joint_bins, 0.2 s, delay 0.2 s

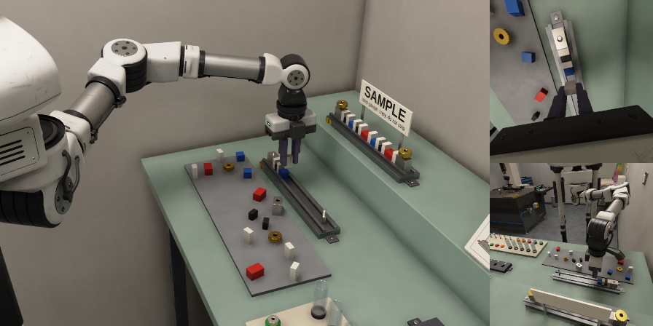R joints -38 104 101 78 74 82 -107, 845 -1 83, 1 -1 -100, 94 -35 1, 19. Torso joints 630. Base. Camera 5 -752 751, 58 63 -52, 74 -67 1

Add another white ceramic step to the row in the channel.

128 124 132 129 131 123 128 25 128 128 128 128
